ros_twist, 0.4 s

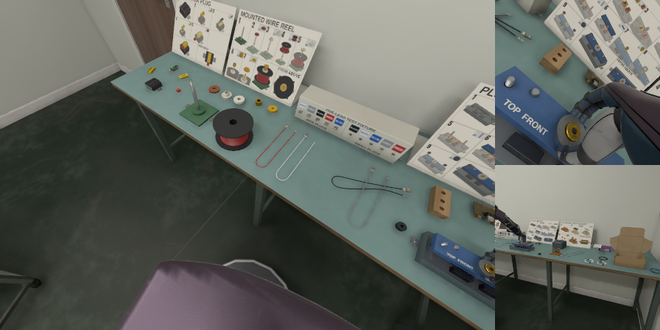R 392 -508 70, 1 -1 -100, 97 -25 1, 36, tips 13 12 104, 20 62 105, 5 61 105, -9 36 47, -18 35 43. Base. Camera 114 25 600, 51 22 -83, 40 -92 0

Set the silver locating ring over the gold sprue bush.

twist: {linear: {x: 0.000, y: 0.000, z: 0.000}, angular: {x: 0.00, y: 0.00, z: 0.00}}
gripper: {position: 0.056}
thumb: {thumb_x: 0.000, thumb_y: -0.032, thumb_z: 0.001}
index: {index_x: 0.001, index_y: 0.037, index_z: 0.001}
middle: {middle_x: 0.000, middle_y: 0.035, middle_z: 0.002}
ring: {ring_x: 0.000, ring_y: -0.004, ring_z: 0.006}
little: {little_x: -0.001, little_y: -0.002, little_z: 0.005}
cmd_vel: {linear: {x: 0.000, y: 0.000}, angular: {z: 0.000}}
